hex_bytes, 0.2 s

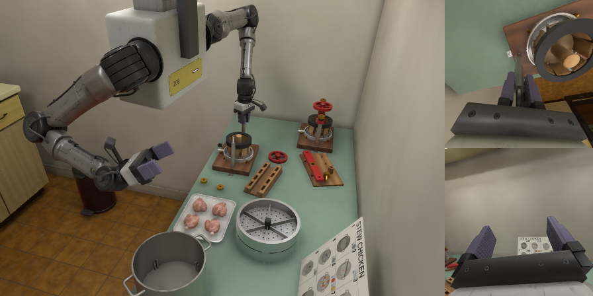R -161 500 729, 86 -49 -11, -17 -9 -98, 94. L 105 767 1441, 0 100 0, -69 0 -73, 18. Base. Camera 1757, 0 54 84, 100 0 0

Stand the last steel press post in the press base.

80080080080080080000080C800833800800800FEC800800800
